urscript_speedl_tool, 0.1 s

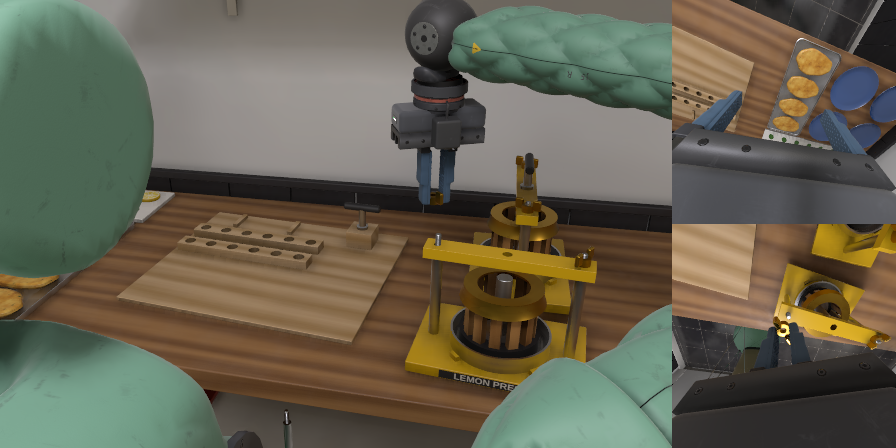R 124 339 797, 0 100 1, 99 0 17, 16. L -492 265 935, 0 100 0, -99 0 15, 110. Camera 582, -1 43 90, 100 2 0

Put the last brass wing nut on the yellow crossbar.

speedl(in_tool([-0.013, 0.020, 0.047, 0.02, -0.02, -0.05]), a=5) # right
rq_move(255) # right
speedl(in_tool([-0.005, -0.002, 0.003, 0.00, 0.00, 0.00]), a=5) # left
rq_move(0) # left
